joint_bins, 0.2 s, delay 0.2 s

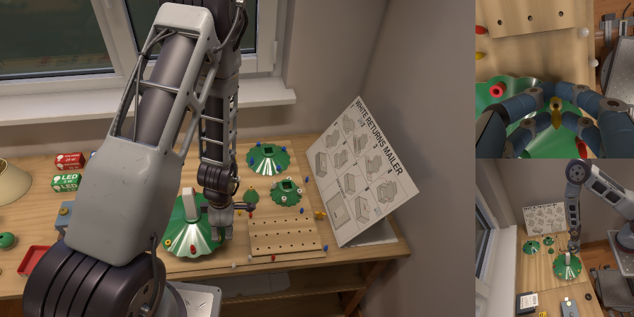R joints 14 52 136 0 -8 159, 529 -84 106, -1 0 -100, -99 -12 1, 0, tips 19 -6 146, 18 7 146, -18 14 146, -18 -11 146. Torso joints 546. Base. Camera 68 -199 908, 68 10 -73, 12 -99 -2

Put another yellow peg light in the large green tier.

128 132 126 128 126 128 1 128 124 129 128 133 129 128 131 129 128 125 129 128 128 128 128
